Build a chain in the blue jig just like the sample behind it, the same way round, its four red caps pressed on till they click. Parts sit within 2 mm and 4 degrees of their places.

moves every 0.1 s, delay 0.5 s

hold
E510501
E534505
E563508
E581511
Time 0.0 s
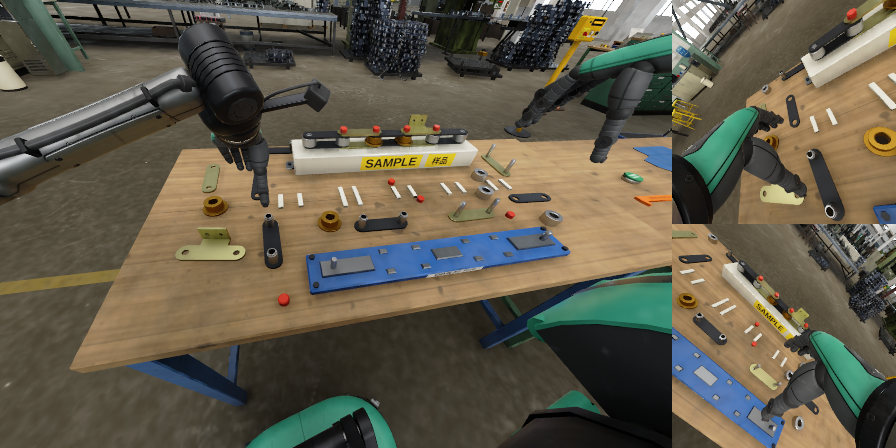C546 R589534336500600500463500593096t515488623i521606624m504606625r487607622l472604602e619506235 L468566337499600500538500407096t515512623i521394624m504394625r487393622l472396602e410539265 E478537

E578510
E554507
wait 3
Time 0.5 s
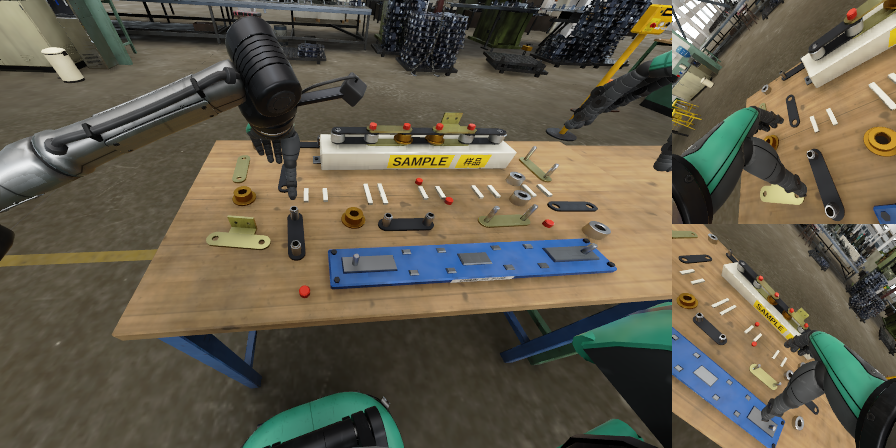C548 R604533321500600500477500597096t515488623i521606624m504606625r487607622l472604602e619505217 L485565341499600500523500403096t515512623i521394624m504394625r487393622l472396602e416538279 E487538

hold
hold
hold
hold
Ri499500500m500493500r500499500
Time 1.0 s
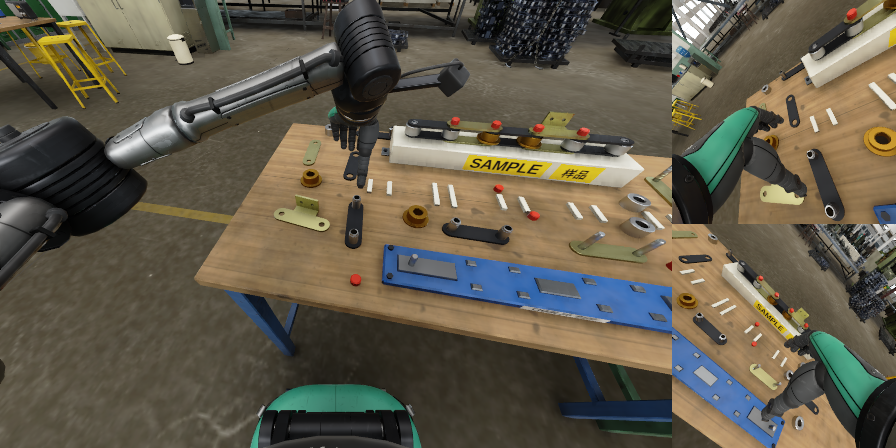C550 R623533295500600500500500600096t515488623i521606624m504606625r487607622l472604602e613504190 L511565342499600500500500400096t515512623i521394624m504394625r487393622l472396602e430538297 E500540

Ri497500500m500467494r500480501l501492504
Ri495500500m501444473r501448487l503463506
Ri495500500m502448456r502437457l507439486
Rm501471460r502457447l507445457
Rr502485460l504472453
Rm501498493r501498486l501496471
Rm501499494r500500498l500501493
Rr500500498l501500498
Rm500500497r500501497l500500498
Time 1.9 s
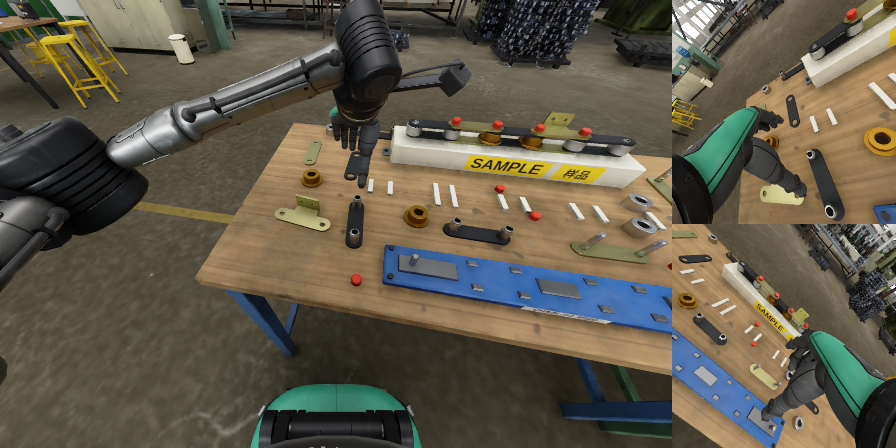C550 R623533295500600500500500600076t515488623i517605624m505552601r488555608l474566608e613504190 L511565342499600500500500400096t515512623i521394624m504394625r487393622l472396602e430538297 E500540

Rr500500498l500500498 B499497501
Rr500500498 B498493502
B497488503
B496482504
B495477505
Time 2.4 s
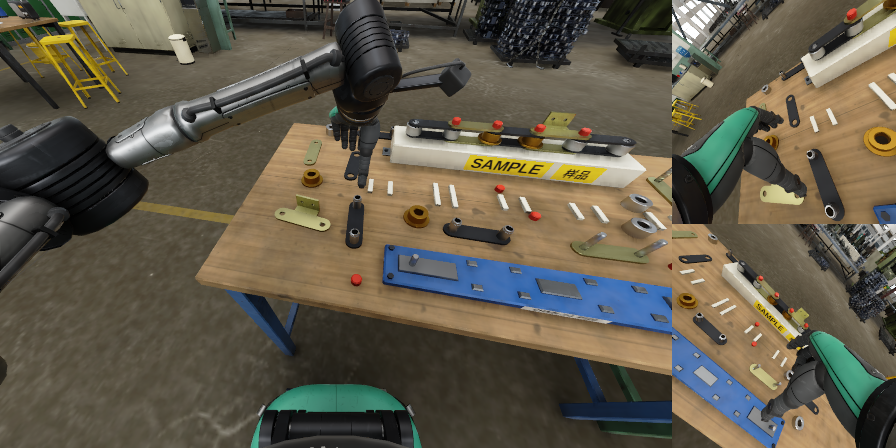C550 R623533295500600500500500600072t515488623i515605624m506543575r490540569l479539562e613504190 L511565342499600500500500400096t515512623i521394624m504394625r487393622l472396602e430538297 E500540

B494472506
B493468507
B492464509
B492460509
B491456510
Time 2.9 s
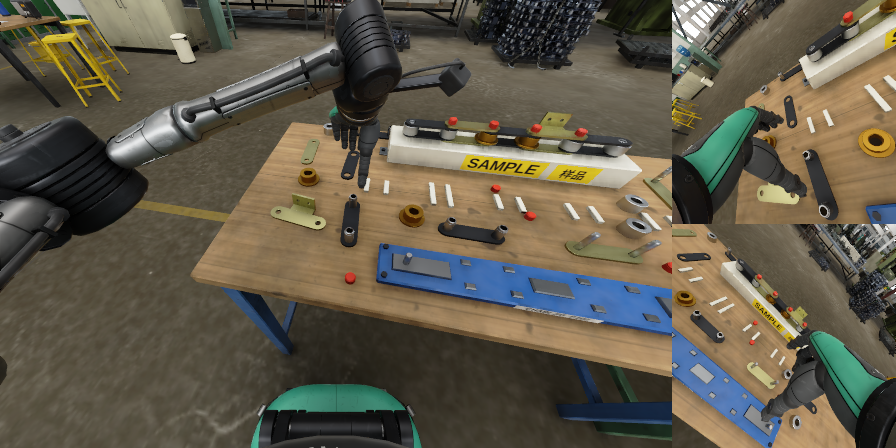C550 R623533295500600500500500600072t515488623i515605624m506543574r490540566l479539560e614504190 L511565342499600500500500400096t515512623i521394624m504394625r487393622l472396602e431538297 E500540

B490454511
B489452511
B489449511
B489448512
L501500500 B489447513
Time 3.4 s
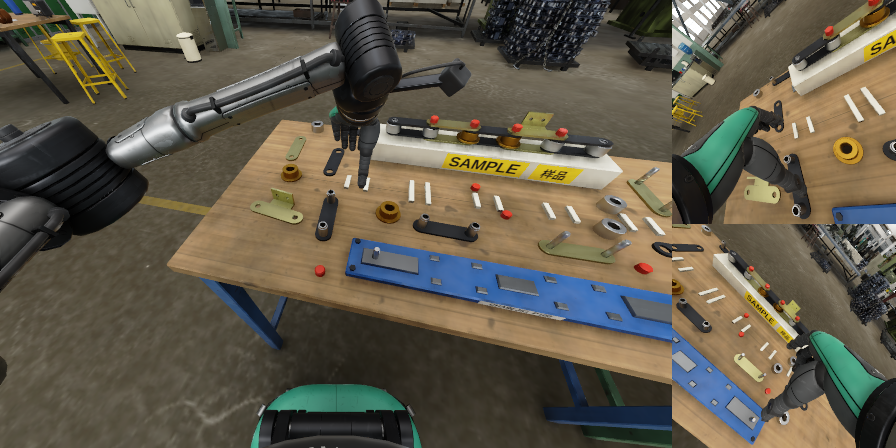C550 R623533295500600500500500600072t515488623i515605624m506543574r490540566l479539560e613504190 L511565342499600500500500400096t515512623i521394624m504394625r487393622l472396602e430538297 E500540

B488447512
B488447512
B489449512
B490450512
B490452511
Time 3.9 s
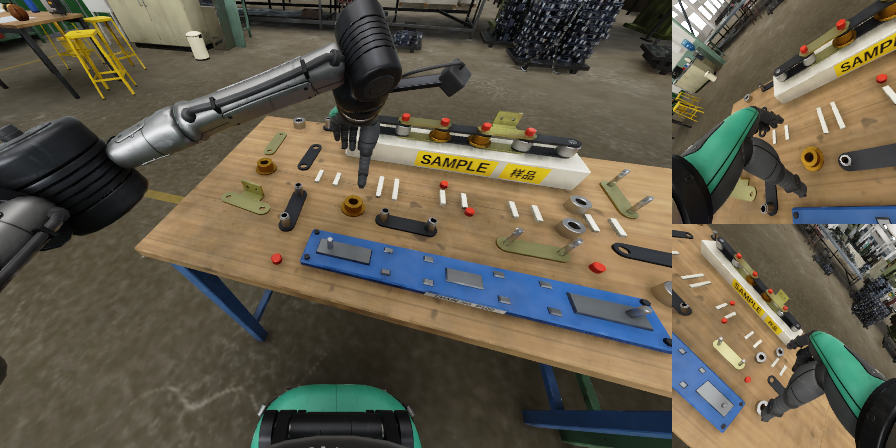C550 R623533295500600500500500600072t515488623i515605624m506543574r490540566l479539560e613504190 L511565342499600500500500400096t515512623i521394624m504394625r487393622l472396602e430538297 E500540

B490454510
B490457510
B491460509
B492464508
B493469507
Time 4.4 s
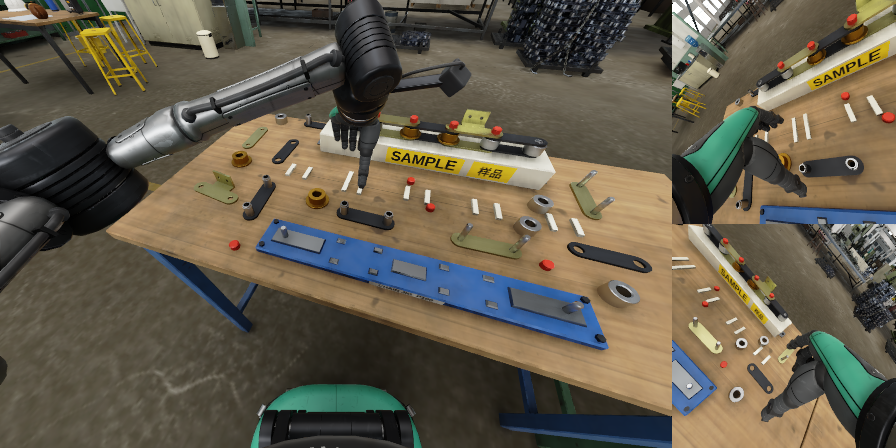C550 R623533295500600500500500600072t515488623i515605624m506543574r490540566l479539560e616504190 L511565342499600500500500400096t515512623i521394624m504394625r487393622l472396602e432538296 E500540

B494474506
B495478505
B497483504
B498488503
B499494502
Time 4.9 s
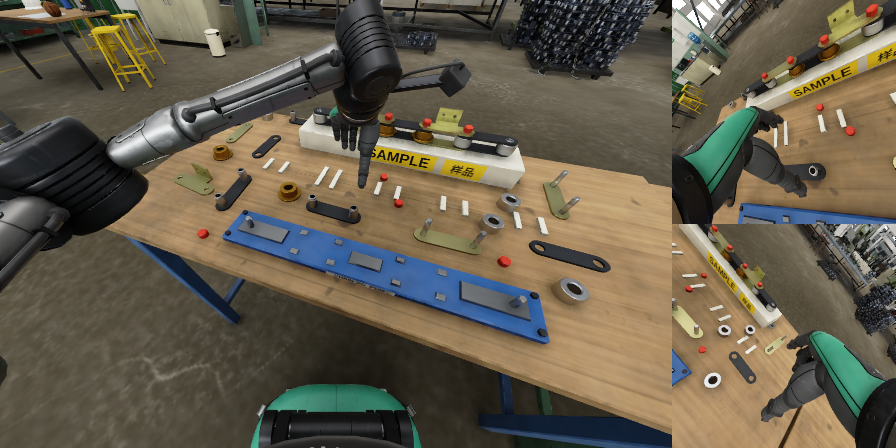C550 R623533295500600500500500600072t515488623i515605624m506543574r490540566l479539560e613504191 L511565342499600500500500400096t515512623i521394624m504394625r487393622l472396602e430538297 E500540

hold
hold
hold
hold
hold
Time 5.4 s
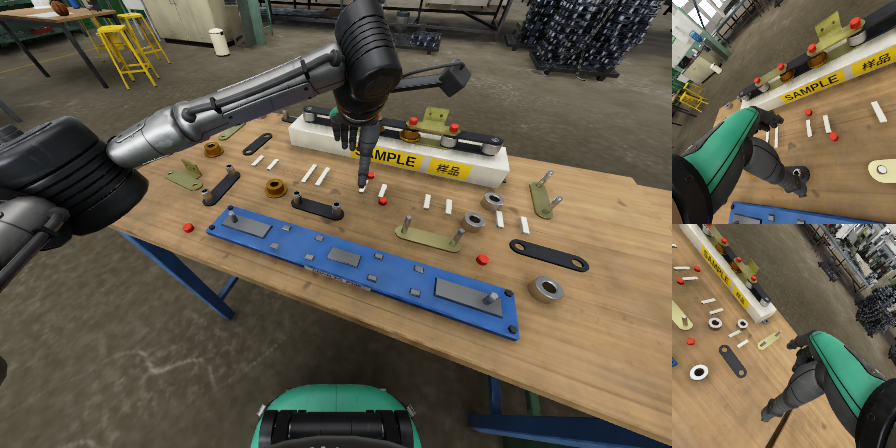C550 R623533295500600500500500600072t515488623i515605624m506543574r490540566l479539560e613504191 L511565342499600500500500400096t515512623i521394624m504394625r487393622l472396602e430538297 E500540

hold
hold
hold
hold
hold
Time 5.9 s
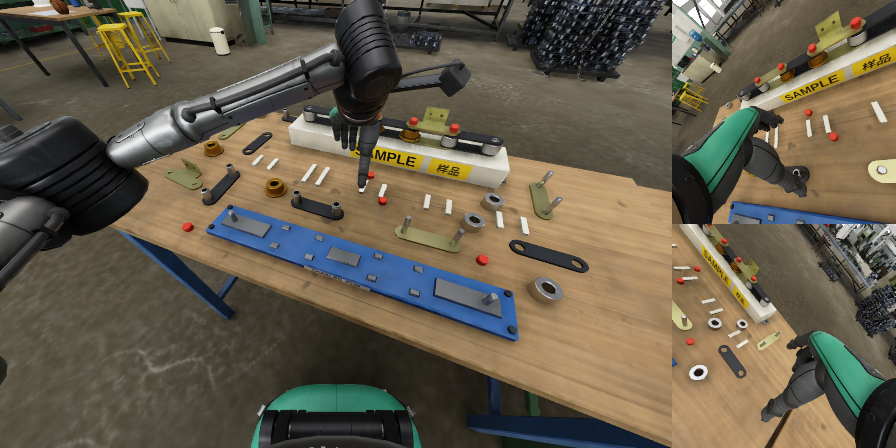C550 R623533295500600500500500600072t515488623i515605624m506543574r490540566l479539560e613504190 L511565342499600500500500400096t515512623i521394624m504394625r487393622l472396602e430538297 E500540

hold
R500503504500497500500t500501500i500496501 L498491500
R500507510501494499500t500506502i500488502 L494483500
R500512515501491499500t500511501i500483497 L483482501
R501515519501488499500t500514501i500486495 L470485502
R501518524501485498500t500512498i500489488 L457489503
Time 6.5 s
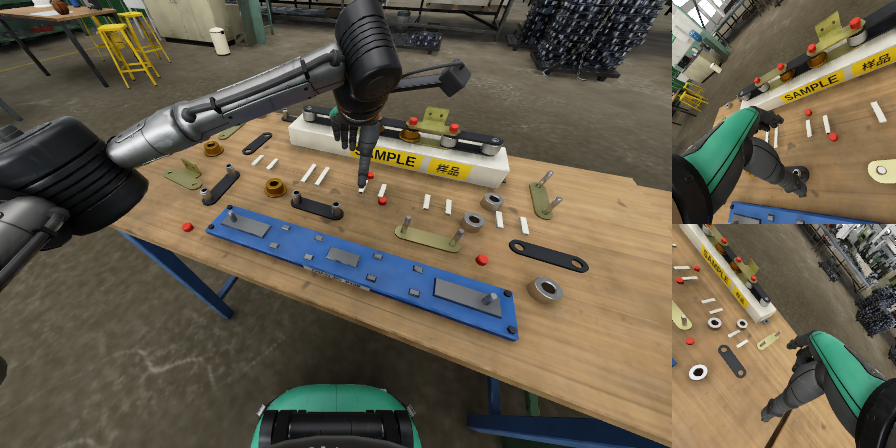C550 R623533295500600500500500600072t515488623i515605624m506543574r490540566l479539560e613504190 L511565342499600500500500400096t515512623i521394624m504394625r487393622l472396602e430538297 E500540

R500521527501484498500t500509493i501490485 L449492503e458500485
R500523529501483498500t500510487i500496493 L445494503e455500481
R501523530502482498500t500511484i500496494 L444493502e457500478
R501523530502481498500t500508494i500498499 L444494502e459501475
R501523529502481498500t500510501i502488494m500500498r500500498l500501498 L444493503e462500473
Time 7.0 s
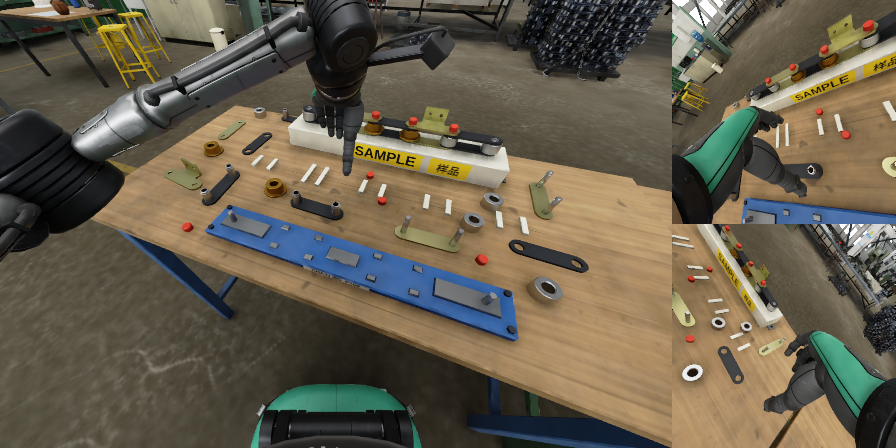C550 R623540304502600501482499598047t515502624i515585619m506543574r490540566l479539560e619509199 L499557342499600500500500400096t515512623i521394624m504394625r487393622l472396602e421536294 E500540

R501523530502482497500t500501497i500500499m500501500r500500499l500501500 L444494503500500501500e465500472
R502523530502482497500t501506495i501495498m500500499r500500499l500500499 L444493503e467499470
R502522530502482498500t500497495i499506501m500500501r500500501l500500501 L444493503
R502522530502482498500 L444493502500500500500
R502523530502482497500 L445494502
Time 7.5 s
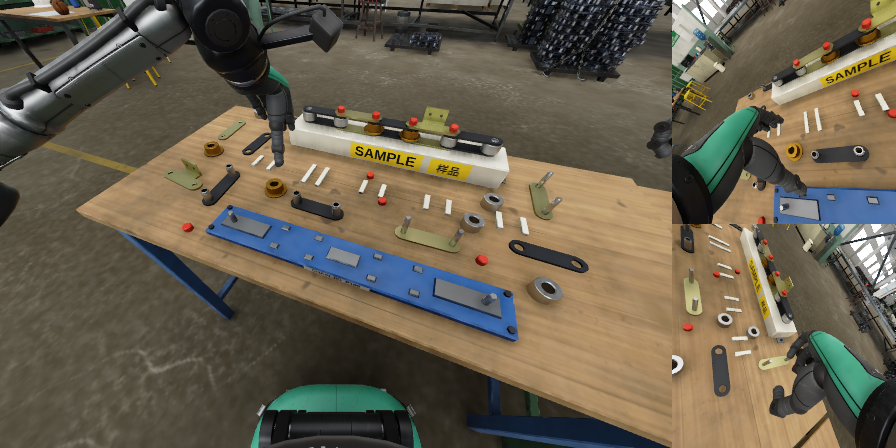C550 R624551318504600504453498588030t516516610i516577609m506543574r490540566l479539560e626517213 L473555344499600500500500400096t515512623i521394624m504394625r487393622l472396602e403536285 E500540

R501523530502482497500 L447494502
R501523529502482498500 L454496502
R501524528502483498500 L462500502
R501525524501485497500 L475507502
R501525519501489497500 L486511501
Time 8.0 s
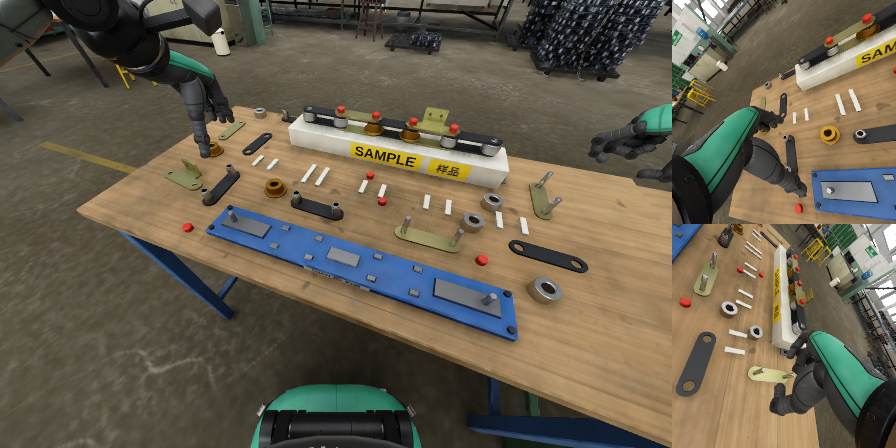C550 R625564334505600508426498568028t516517607i516577607m506543574r490540566l478539560e628531234 L444551345499600500500500400096t515512623i521394624m504394625r487393622l472396602e386536269 E500540

R501522511501493498500 L495509500
R501517505 L499503499501500501500
R501509501500499500500
R500503500 L500499499
R500500500
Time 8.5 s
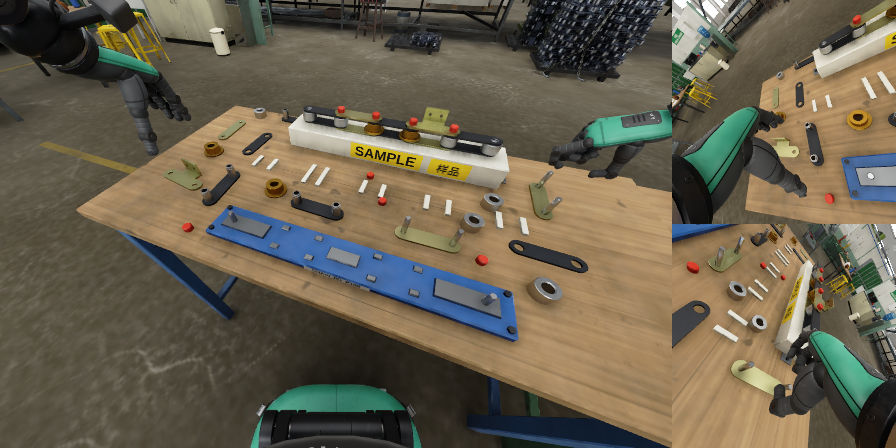C550 R625578349505599513409500541029t516517607i516578607m506543574r490540566l478539560e619544260 L424553346500600500500500400096t515512623i521394624m504394625r487393622l472396602e378536256 E500540

hold
hold
hold
hold
R501508500
R501517500
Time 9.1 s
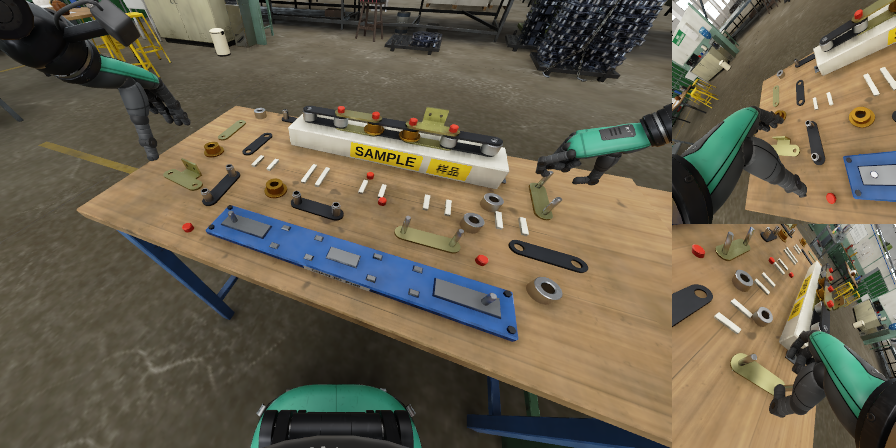C550 R625583351505599513407500538029t516517607i516578607m506543574r490540566l478539560e617545262 L424553346499600501500501400096t515512623i521394624m504394625r487393622l472396602e378536256 E500540

R501524501
R502525501
R501524500
R500520500
R500518500
R500515500
R500509500
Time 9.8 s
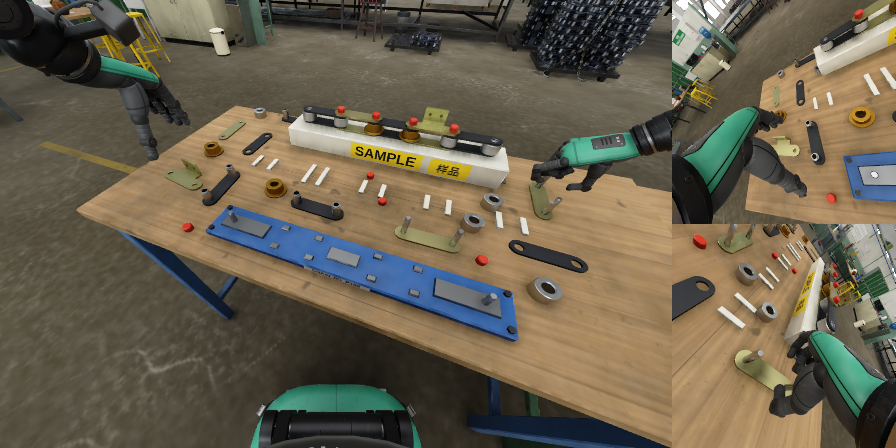C550 R626589351505599513408500538029t516517607i516578607m506543574r490540566l478539560e617547262 L424553346499600501500501400096t515512623i521394624m504394625r487393622l472396602e378536256 E500540

hold
R500504500i500500501
hold
hold
R501502499499499499500
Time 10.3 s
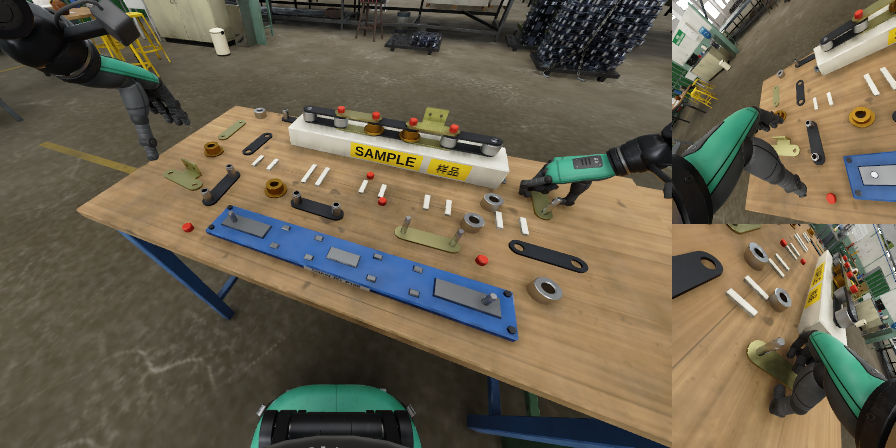C550 R626600351505599513408500538029t516516607i516577607m506543574r490540566l478539560e615551263 L424553346499600501500501400096t515512623i521394624m504394625r487393622l472396602e378536256 E500540

R501501498t501502500i500498501
Rt501505500i500495501
R501501499499500500500t501506500
R501501499i501495501
Ri500495500
Ri501495500
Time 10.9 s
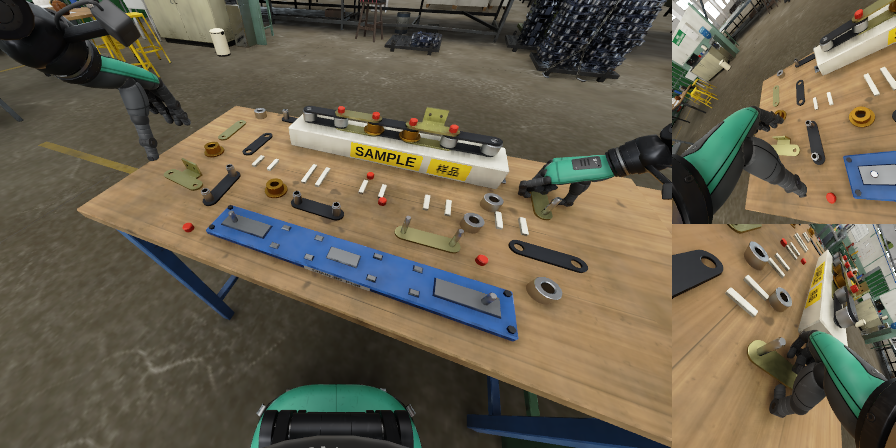C550 R626600351506599513407500538029t516517607i516577607m506543574r490540566l478539560e616551263 L424554346499600501500501400096t515512623i521394624m504394625r487393622l472396602e378536256 E500540

Ri501495500
Rt500503499i500501500
Ri500497499m500500499r500500499l501500499
Rm500500498r500500498l501500498
Ri500495499m500500497r500500497
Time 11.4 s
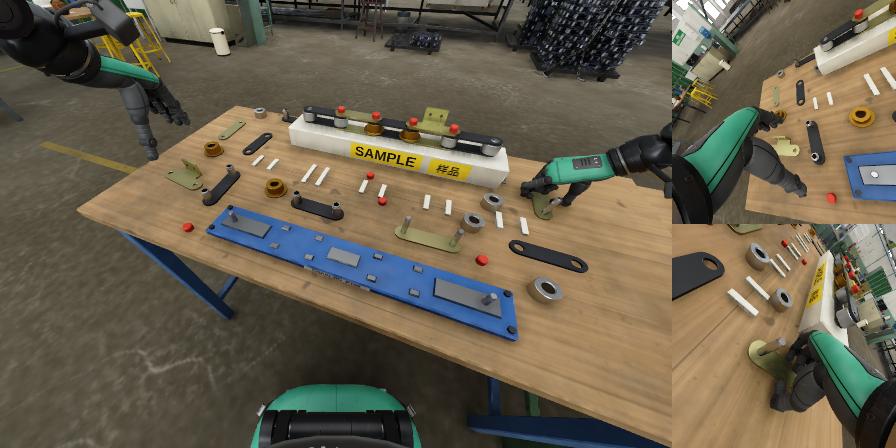C550 R626599351506599512407501537020t517523607i517571607m506543574r490540566l478539560e615551263 L424553346499600501500501400096t515512623i521394624m504394625r487393622l472396602e378536256 E500540

Ri501495499m500500497l500500498
Rt500503499r500501498
Rm500500498l500500499
Rt501504499i501495499r500501498l500500499
Rt501505499i501494499m500500498l500501498
hold
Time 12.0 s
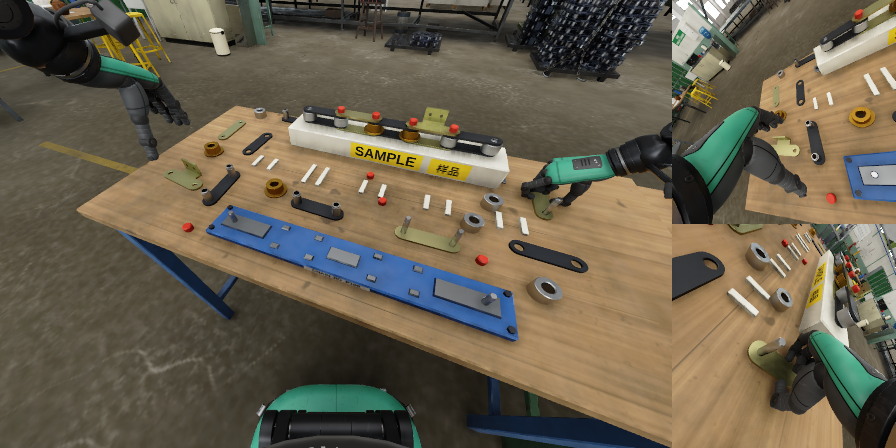C550 R626599350506599512407501537019t517523607i517570607m506544571r490540563l479539558e616551263 L424553346499600501500501400096t515512623i521394624m504394625r487393622l472396602e378536256 E500540

R500500499t500507498i501492498m500500498r500500498
R500496499
R501491500t500509497i501491497m500501498r500501498l500500499
R501486500
R500483500t501511496i502490496l500500498
R499481500
R499479499t501512496i502488495m500500498r499500499l500501498
R500481499
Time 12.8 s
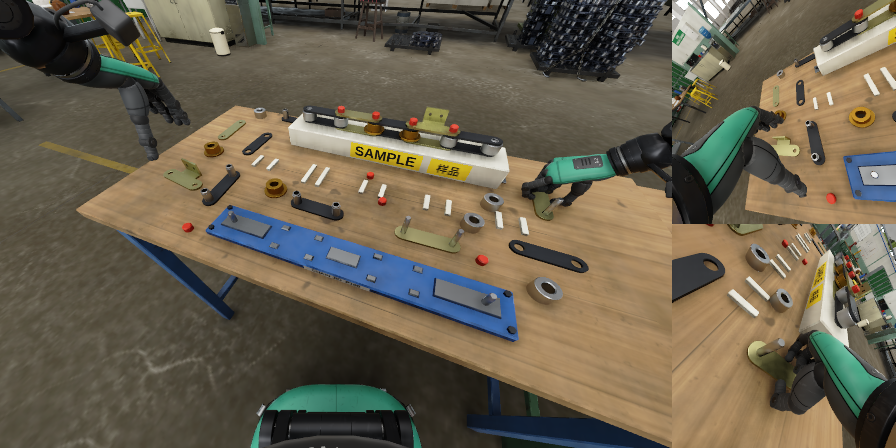C550 R626599350506599512407501537018t517523607i517569608m506544568r490541560l478540555e615550263 L424553346499600501500501400096t515512623i521394624m504394625r487393622l472396602e378536256 E500540

R500485500t501514495i502487494m500500498r500501498e502492500
R499491500
hold
hold
Rm500500499r500500499l500500499
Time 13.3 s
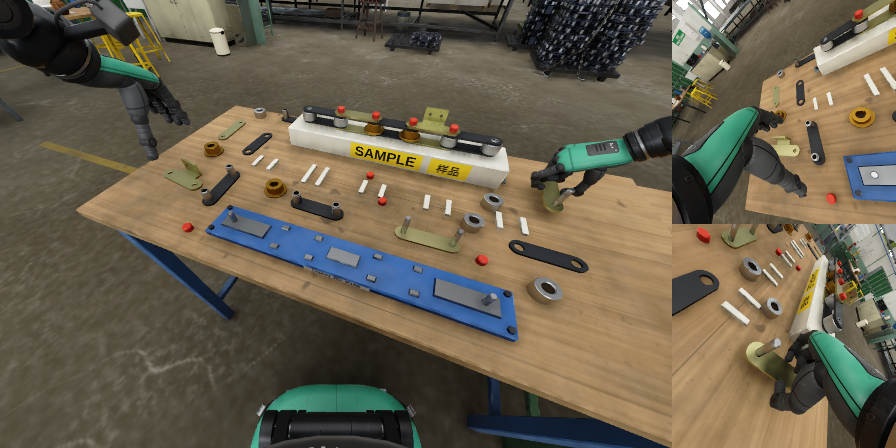C550 R626590350506599512407501538019t517523607i517569608m506545565r490542558l478541552e616548263 L424553346499600501500501400096t515512623i521394624m504394625r487393622l472396602e378536256 E500540

hold
B499504495
B497511486
B494519475
B492527465
B491535456
B490541448
